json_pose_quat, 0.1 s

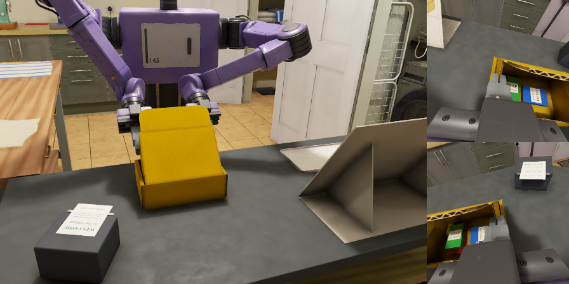R 524 -121 120, 87 9 -48, 10 -100 -2, 2. L 504 69 120, 86 11 -49, 13 -99 2, 2. Base. Camera 1360 -107 521, -89 19 -42, 20 98 3
{"right": {"position": [0.524, -0.121, 0.120], "rotation": [0.032, -0.859, -0.037, -0.510], "gripper": 0.002}, "left": {"position": [0.504, 0.069, 0.120], "rotation": [0.024, -0.861, -0.064, -0.504], "gripper": 0.002}, "base": [0.000, 0.000, 0.000]}

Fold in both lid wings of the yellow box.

{"right": {"position": [0.525, -0.120, 0.120], "rotation": [0.032, -0.861, -0.041, -0.506], "gripper": 0.017}, "left": {"position": [0.504, 0.068, 0.120], "rotation": [0.026, -0.860, -0.060, -0.506], "gripper": 0.000}}
